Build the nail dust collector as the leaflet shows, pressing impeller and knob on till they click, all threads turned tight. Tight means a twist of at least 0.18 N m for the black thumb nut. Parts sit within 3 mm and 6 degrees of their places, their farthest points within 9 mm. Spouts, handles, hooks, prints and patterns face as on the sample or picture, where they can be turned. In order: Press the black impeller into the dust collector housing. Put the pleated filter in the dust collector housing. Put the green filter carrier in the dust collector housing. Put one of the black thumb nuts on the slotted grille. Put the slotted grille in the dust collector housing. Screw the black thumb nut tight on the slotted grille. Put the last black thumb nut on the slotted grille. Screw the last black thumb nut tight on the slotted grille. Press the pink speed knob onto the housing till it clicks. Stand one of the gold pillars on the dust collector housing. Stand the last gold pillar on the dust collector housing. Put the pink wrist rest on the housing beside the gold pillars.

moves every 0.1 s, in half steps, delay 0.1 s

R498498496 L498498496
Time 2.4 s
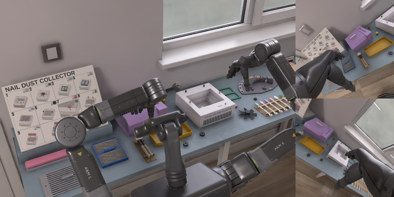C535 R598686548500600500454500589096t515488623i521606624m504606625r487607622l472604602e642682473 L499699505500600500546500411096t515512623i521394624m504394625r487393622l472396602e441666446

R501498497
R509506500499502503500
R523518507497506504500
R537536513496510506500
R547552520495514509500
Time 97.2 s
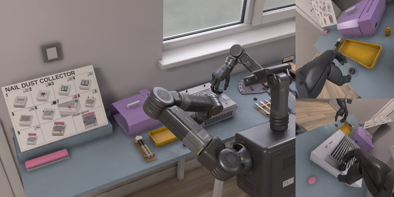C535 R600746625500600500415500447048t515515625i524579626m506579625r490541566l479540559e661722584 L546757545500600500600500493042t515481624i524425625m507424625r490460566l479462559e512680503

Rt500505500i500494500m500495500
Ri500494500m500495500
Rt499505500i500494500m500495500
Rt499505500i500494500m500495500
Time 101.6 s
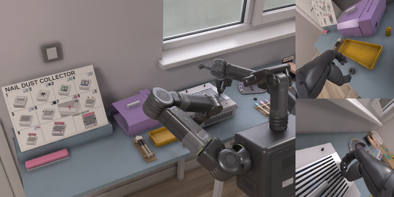C535 R599747625500600500554500584015t510531624i525559625m504564625r489543556l478542551e660715584 L546757545500600500600500493042t515481624i524425625m507424625r490460566l479462559e512680503

Rt519532485
hold
R506500499t511517495i497491497m501491496
R506496499t499500500i500499500m500499500
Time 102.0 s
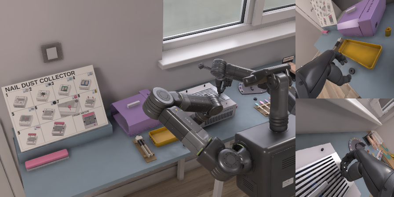C535 R599747625500600500555500584015t510531624i525559625m504563625r489543556l478542551e660715584 L546757545500600500600500493042t515481624i524425625m507424625r490460566l479462559e512680503

R506494499t500499500i500501500m500501500
R505494497t500499500i500502500m499502500
Rt501499500i499502500m500503500
Rt501499500i500502500m500503500
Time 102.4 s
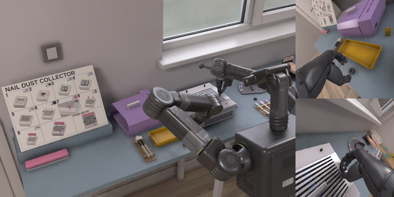C535 R599746625501600500556500583021t509527624i526562626m504565625r489543556l478542551e660715584 L546757545500600500600500493042t515481624i524425625m507424625r490460566l479462559e512680503

Rt503493500i500510500m500508500r500498504l501498502
Rt505490500i499513499m501509500r500499503l500499503
Rt504493500i498510500m501506500r501498507l501498505
Rt503498500i499504500m502501500l500499503
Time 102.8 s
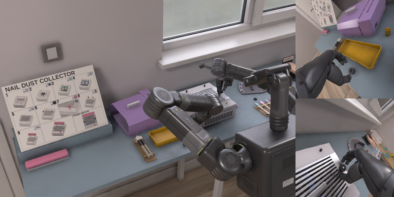C535 R600746625501600500556500583038t513520624i525572625m505573625r490542559l478541553e660715584 L546757545500600500600500493042t515481624i524425625m507424625r490460566l479462559e512680503

Ri499500500m501499500r500500504l500500502
R501496497500494500500r500500502l500500502e507490501
R502496499500460500500r500500502e542466504
R502496499498422501500e580460506
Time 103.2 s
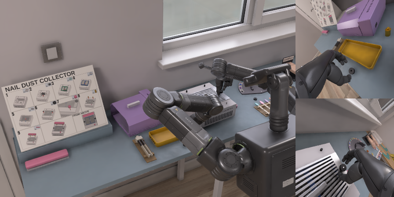C535 R599746625501600500553500585039t515520624i524574625m506573625r490541564l478540557e660714584 L546757545500600500600500493042t515481624i524425625m507424625r490460566l479462559e512680503

R504498498498398501500r500500502l500500502
R503500496498392501500r500499501
R501500497498392501500l501500501
R502498499500392500500l501499501
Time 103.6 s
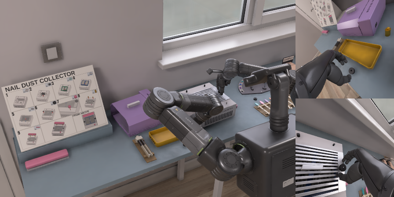C535 R600746625501600499491501600038t515520624i524573625m506573625r490540566l478540559e676710585 L546757545500600500600500493042t515481624i524425625m507424625r490460566l479462559e512680503

R501496497501394502500
R500496500501398502500
R500496500499432503500
hold
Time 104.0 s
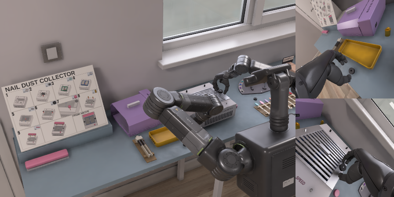C535 R600746625502600500430501571038t515520624i524574625m506573625r490540566l479539560e688714583 L546757545500600500600500493042t515481624i524425625m507424625r490460566l479462559e512680503

R499496498501494502500
hold
hold
R501498497
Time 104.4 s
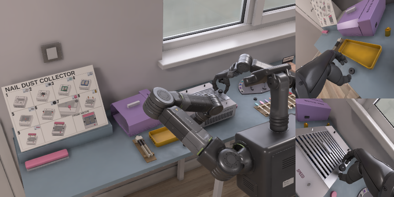C535 R600746625501600500425500567038t515520624i524574625m506573625r490540566l479539560e690715583 L546757545500600500600500493042t515481624i524425625m507424625r490460566l479462559e512680503

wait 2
R501500497t500505500i500496500m500495500
hold
R500500496i500496500m500495500
Rt500504500i500496500m500495500
Rt500504500i500496500m500495500
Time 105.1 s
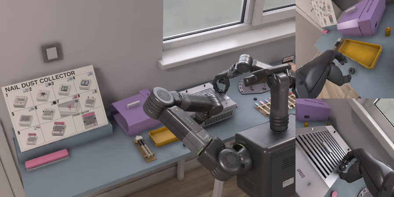C535 R600746625501600500425500567030t515524624i523570625m506569625r490540566l479539560e690715583 L546757545500600500600500493042t515481624i524425625m507424625r490460566l479462559e512680503

Rt500504500i500496500m500495500
Rt500504500i500496500m500495500
R499500498t500501500i500496500m500500499
R499502498t500499500i500496500m500500499
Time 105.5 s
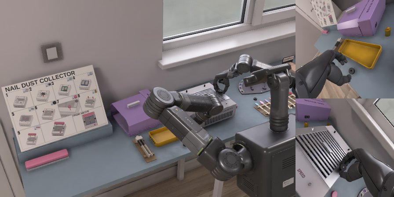C535 R600746625501600500425500567022t515528625i524565625m506564626r490540566l479539560e690715583 L546757545500600500600500493042t515481624i524425625m507424625r490460566l479462559e512680503

R501506497500516500500t500505499i500499500m500496499
R501504497499548498500t502518495i499494498m500490497r500501498l500501498e486490502
R501504497499578498500t503529490i498489496m499486495r500500497l501500497
R502504499500592500500t505531488i498487495m499483493
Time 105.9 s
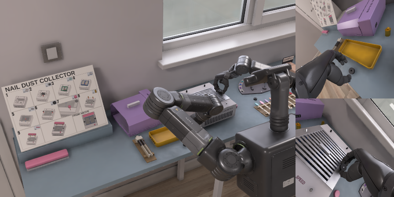C535 R599747625501600500439501579019t514530624i524563625m506564625r490540565l479539559e689715583 L546757545500600500600500493042t515481624i524425625m507424625r490460566l479462559e512680503

R502504499502580499500i498487495r500500497l501500497
R503502501502548499500t510529489m500483493r500500497
Rt513529488l500500498
Rt516529488r500500497l500500498
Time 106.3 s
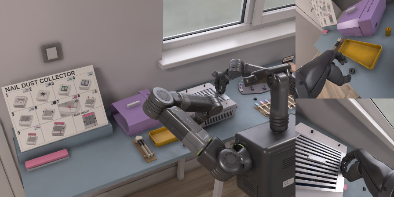C535 R599747625500600500477500597015t507531623i525560624m506563625r491540561l479540555e682713584 L546757545500600500600500493042t515481624i524425625m507424625r490460566l479462559e512680503

hold
R504502500499508498500t516529488m498482492r500501497l500501498
R504502500497534499500
R504502500500564500500t517529488i496488496l500501498e451490504
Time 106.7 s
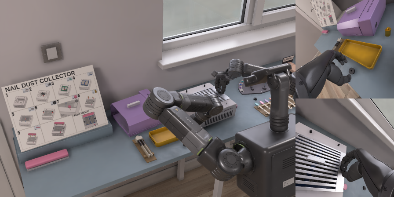C535 R599747625501600500480500598015t508532623i525561624m506563625r491540558l479540553e681713584 L546757545500600500600500493042t515481624i524425625m507424625r490460566l479462559e512680503

R502502499500558500500t517529488m500485493r499501499
Ri496486495r499501499l500501499
R499502498500510500500t518529488i497486495m501489495l500501499
hold
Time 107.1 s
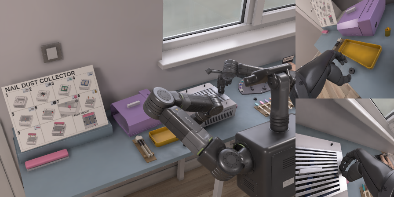C535 R600747625500600500509500600013t508532623i524562625m505559624r490541557l478541551e675711585 L546757545500600500600500493042t515481624i524425625m507424625r490460566l479462559e512680503

Rt520530487r500501499
hold
R496502497499516498500
R496502497500550500500t521530487i496485495m499488494r500501499
R496502497500564500500
